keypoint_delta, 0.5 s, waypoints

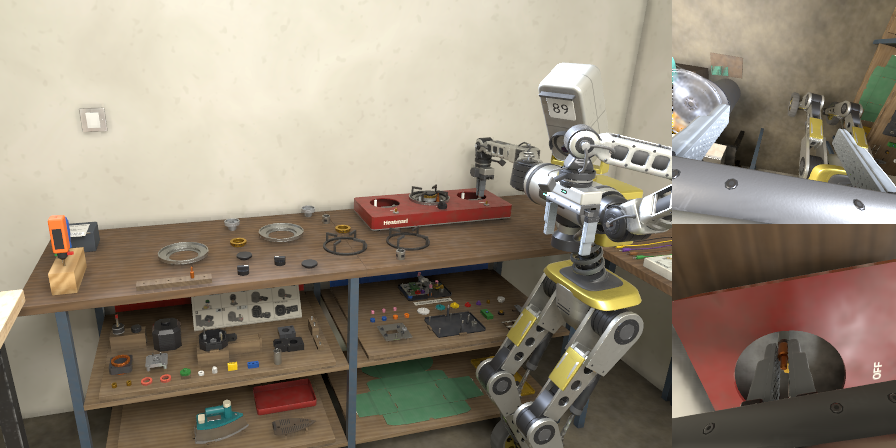R 619 715 2276, 1 100 0, 32 0 -95, 10. L 492 445 1100, 0 100 0, -26 0 97, 110. Base. Camera 789, 0 35 94, 100 -1 0

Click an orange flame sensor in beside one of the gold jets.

R500516499504500491497500510 L500500500 B500500500
